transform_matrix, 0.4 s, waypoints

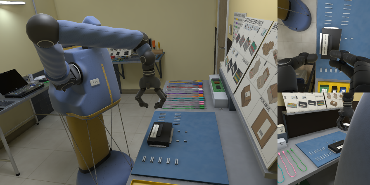R 658 -96 988, -1 -1 -100, 92 40 -1, 32, tips 0 -28 158, 15 26 160, -15 26 160. Base. Camera 1243 -868 1454, -61 71 -36, 78 62 -10
matrix: -0.403 0.915 -0.006 0.658 0.915 0.403 -0.011 -0.096 -0.008 -0.010 -1.000 0.988; gripper: 0.032; thumb: 0.000 -0.028 0.158; index: 0.015 0.026 0.160; middle: -0.015 0.026 0.160
base: 0.000 0.000 0.000

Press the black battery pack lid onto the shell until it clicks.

done
